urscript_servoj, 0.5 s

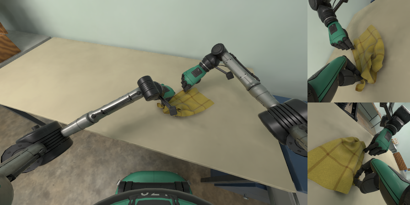R joints 62 30 -44 60 90 -93 -111, 569 -176 795, 21 13 -97, -56 83 0, 0, tips 16 41 123, 21 53 123, 7 45 62, -10 43 56, -22 42 51. L joints 49 22 -61 106 28 -72 17, 473 -52 793, 10 9 -99, -67 74 0, 0, tips 7 -47 124, 18 -44 123, 6 -45 74, -10 -40 66, -21 -39 59. Torso joints 215. Base. Head 0 45. Camera 147 0 1254, 59 0 -81, 0 -100 0
servoj([1.0812, 0.5215, -0.7667, 1.0506, 1.5622, -1.6147, -1.9362]) # right
rq_move(255) # right
set_thumb([0.016, 0.041, 0.123]) # right
set_index([0.021, 0.053, 0.123]) # right
set_middle([0.007, 0.045, 0.062]) # right
set_ring([-0.010, 0.043, 0.056]) # right
set_little([-0.022, 0.042, 0.051]) # right
servoj([0.8534, 0.3774, -1.0697, 1.8554, 0.4867, -1.2483, 0.2910]) # left
rq_move(255) # left
set_thumb([0.007, -0.047, 0.124]) # left
set_index([0.018, -0.044, 0.123]) # left
set_middle([0.006, -0.045, 0.074]) # left
set_ring([-0.010, -0.040, 0.066]) # left
set_little([-0.021, -0.039, 0.059]) # left
set_torso([0.215])
set_base([0.000, 0.000, 0.0000])
set_head([0.0013, 0.7862])

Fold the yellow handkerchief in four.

servoj([1.0820, 0.5190, -0.7679, 1.0438, 1.5610, -1.6143, -1.9400]) # right
set_thumb([0.018, 0.059, 0.114]) # right
set_index([0.020, 0.035, 0.115]) # right
set_middle([0.007, 0.044, 0.063]) # right
set_little([-0.021, 0.041, 0.051]) # right
servoj([0.8508, 0.3772, -1.0726, 1.8485, 0.4852, -1.2435, 0.2891]) # left
set_thumb([0.017, -0.071, 0.113]) # left
set_index([0.022, -0.025, 0.113]) # left
set_middle([0.006, -0.046, 0.069]) # left
set_ring([-0.010, -0.040, 0.060]) # left
set_little([-0.020, -0.039, 0.054]) # left
set_base([0.000, 0.000, -0.0005])
